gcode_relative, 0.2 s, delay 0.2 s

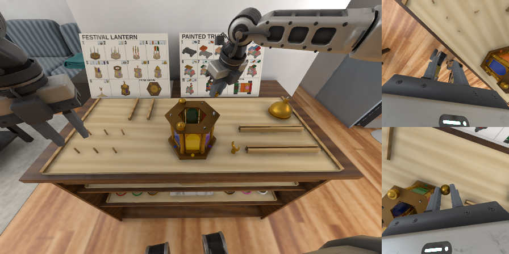R 533 -169 160, 28 12 -95, 39 -92 0, 23. L 358 216 194, 0 0 -100, 37 -93 0, 36. Base. Head -9 46. Camera 119 -13 427, 69 -11 -72, -16 -99 0

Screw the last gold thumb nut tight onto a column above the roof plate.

T1 G91 G1 X-37.8 Y11.5 Z14.4 A0.4 B-0.4 C6.5 S19.8
